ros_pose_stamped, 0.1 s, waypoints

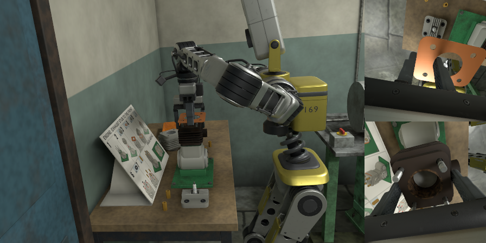R 358 -43 211, -1 0 -100, -100 0 1, 90. L 330 207 312, 0 0 -100, -1 -100 0, 31. Base. Camera 234 1195 616, 12 -95 -30, -99 -10 -8
right_pose: {position: {x: 0.3584, y: -0.0426, z: 0.2112}, orientation: {x: 0.708, y: -0.707, z: -0.001, w: 0.003}}
right_gripper: {position: 0.0899}
left_pose: {position: {x: 0.3298, y: 0.2075, z: 0.3117}, orientation: {x: -1.000, y: 0.004, z: 0.001, w: 0.000}}
left_gripper: {position: 0.0314}
base: {forward: 0.0000, left: 0.0000, turn_left: 0.000}

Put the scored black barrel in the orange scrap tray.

right_pose: {position: {x: 0.3590, y: -0.0423, z: 0.2673}, orientation: {x: 0.708, y: -0.706, z: 0.001, w: 0.002}}
right_gripper: {position: 0.0779}
left_pose: {position: {x: 0.3295, y: 0.2075, z: 0.3123}, orientation: {x: -1.000, y: 0.003, z: 0.000, w: 0.000}}
left_gripper: {position: 0.0255}
base: {forward: 0.0005, left: 0.0000, turn_left: 0.000}
